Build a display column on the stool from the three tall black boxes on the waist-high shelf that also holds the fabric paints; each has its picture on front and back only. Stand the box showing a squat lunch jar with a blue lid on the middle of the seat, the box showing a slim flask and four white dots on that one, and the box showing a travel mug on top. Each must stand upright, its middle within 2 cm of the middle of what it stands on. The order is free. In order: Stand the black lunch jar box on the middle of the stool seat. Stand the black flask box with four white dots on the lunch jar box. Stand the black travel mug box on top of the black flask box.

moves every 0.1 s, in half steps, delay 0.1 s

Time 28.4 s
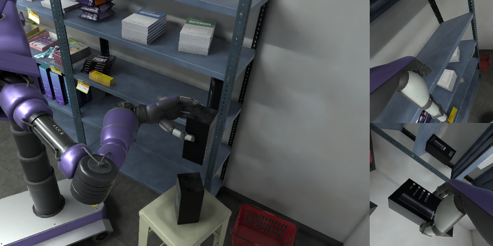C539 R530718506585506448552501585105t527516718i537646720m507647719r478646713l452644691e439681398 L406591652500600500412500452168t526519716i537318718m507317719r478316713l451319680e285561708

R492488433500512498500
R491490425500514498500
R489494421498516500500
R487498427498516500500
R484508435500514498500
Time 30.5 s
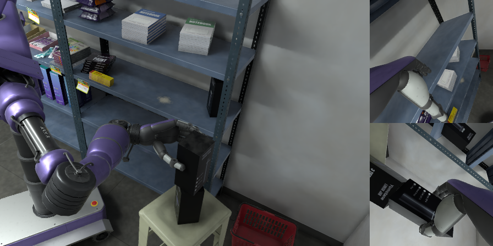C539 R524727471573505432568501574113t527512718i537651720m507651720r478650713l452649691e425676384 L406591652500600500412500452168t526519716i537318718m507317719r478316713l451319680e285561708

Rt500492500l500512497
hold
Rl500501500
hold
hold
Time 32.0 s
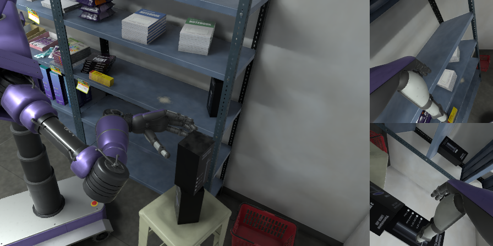C539 R512738504576507435565506576160t526488718i537675720m507675720r479676713l452675683e446695411 L406591652500600500412500452168t526519716i537318718m507317719r478316713l451319680e285561708

R522490598503476516500
R524486598505472516500e524478528
R524486596505470516500
R526484594505468514500
R524484594507468514500
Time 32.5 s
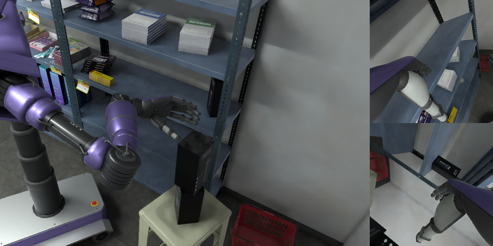C539 R520737532584519450548516586160t526488718i537675720m507675720r479676713l452675683e454694422 L406591652500600500412500452168t526519716i537318718m507317719r478316713l451319680e285561708

R522482594507468512500
R522484596509468511500e513482515
R522486596509468509500e515480519
R522488596510468507500
R522492596512470503500
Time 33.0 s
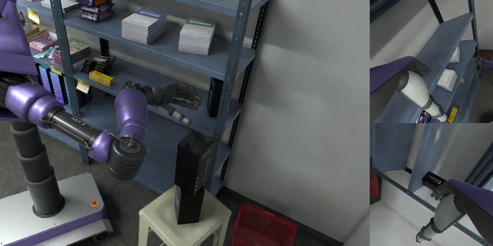C539 R527735561591530472523518596160t526488718i537675720m507675720r479676713l452675683e459688429 L406591652500600500412500452168t526519716i537318718m507317719r478316713l451319680e285561708

R520496595512472501500
R520500595512472499500
R520504595512474497500e513516543
R518510595510476495500e515520551
R518514591510478493500e512528557
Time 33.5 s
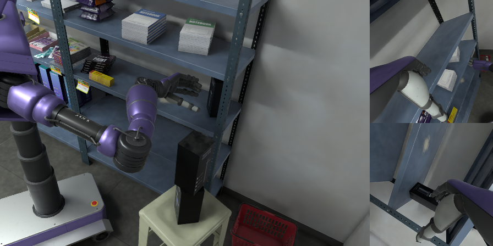C539 R534735589595532495502511599160t526488718i537675720m507675720r479676713l452675683e463690439 L406591652500600500412500452168t526519716i537318718m507317719r478316713l451319680e285561708

R520518586511480491500
R523516572511484491500
R521514553508488495500
R512508529506492496500
hold
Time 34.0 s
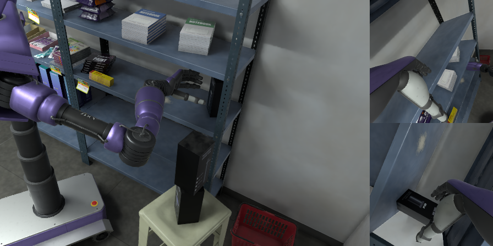C539 R540739612596526508491505599160t526488718i537675720m507675720r479676713l452675683e465697452 L406591652500600500412500452168t526519716i537318718m507317719r478316713l451319680e285561708

hold
hold
hold
hold
hold
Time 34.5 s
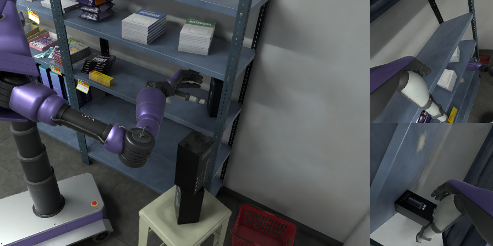C539 R541740613596525510489503599160t526489718i537675720m507675720r479676713l452675683e465699452 L406591652500600500412500452168t526519716i537318718m507317719r478316713l451319680e285561708

R498496500
hold
R498498500
hold
hold
R513502515502498498500
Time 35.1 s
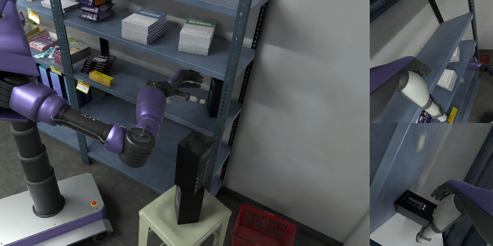C539 R541740613596525510488503599160t526489718i537675720m507675720r479676713l452675683e465698452 L406591652500600500412500452168t526519716i537318718m507317719r478316713l451319680e285561708

R532508530
R552514539504500496500e508518565
R561514542
R564512534
R563510524502498498500t500503500i500497500m500496500r500497500
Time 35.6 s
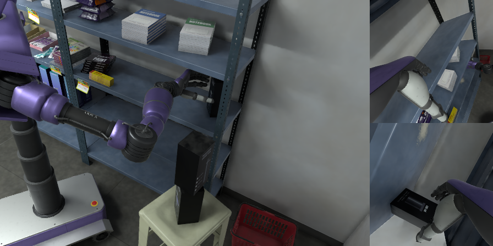C539 R554743623597523510489501599160t526489718i537675720m507675720r479676713l452675683e466701461 L406591652500600500412500452168t526519716i537318718m507317719r478316713l451319680e285561708

R557508516504498498500t500511500i500489500m500489500r500489500l500494503
R548508509t500511500i500489500m500489500
R538504504t500509500i500490500m500490500r499489500l500493503
R526502502t500503500i500497500m500495500r499496500l500492503
R512500499t500503500i500498500r500497500
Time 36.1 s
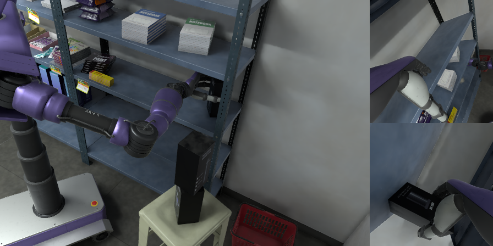C539 R568746627597522511489500599133t527501718i537661720m507661719r478662713l452667687e467703469 L406591652500600500412500452168t526519716i537318718m507317719r478316713l451319680e285561708

R502498498t500499500i500501500
Rt500503500i500499500m500499500
Rt500509501i500496500m500497500r500495500l500496502
Rt500515501i500493501m500496500
Rt500515500i500492500m500495499r500495500l500495502
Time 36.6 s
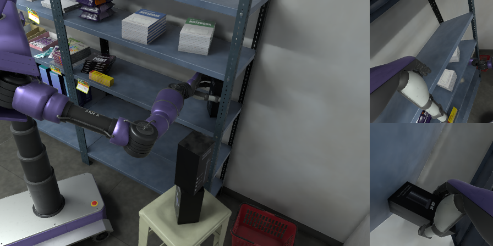C539 R569746627597522511488500599123t527508719i537658720m507658720r478658713l451661689e467704469 L406591652500600500412500452168t526519716i537318718m507317719r478316713l451319680e285561708

Rt500512500i500492500m500494500r500496500l500496501
Rt500511499i500493499m500494499r500494500l501500500
Rt500512499i500493500m500493500r500493500l500497501
Rt500513499i500492500m500493500r500493500l500495501
Rt500514499i500490500m500493500r500493500l500495502
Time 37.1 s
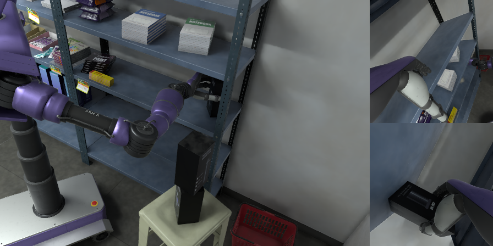C539 R569746627597522511488500599106t527517718i537649720m507649719r478649713l451659690e467703469 L406591652500600500412500452168t526519716i537318718m507317719r478316713l451319680e285561708

Rt499516499r500498500
Rr500498500
hold
Rl501498500
R496498498
hold
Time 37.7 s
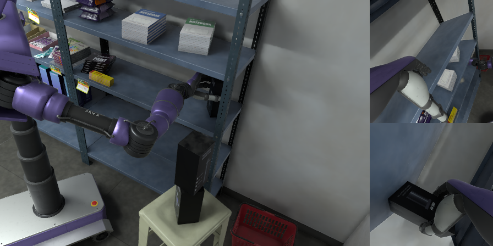C539 R569746627597522511488500599105t527517718i537647720m507647719r478647713l452656691e466704469 L406591652500600500412500452168t526519716i537318718m507317719r478316713l451319680e285561708

hold
Rl499498501
hold
R496488496
R491474491t500517499l501500500e507486512
R479462481e506478494
R462460465500500500500e503480480
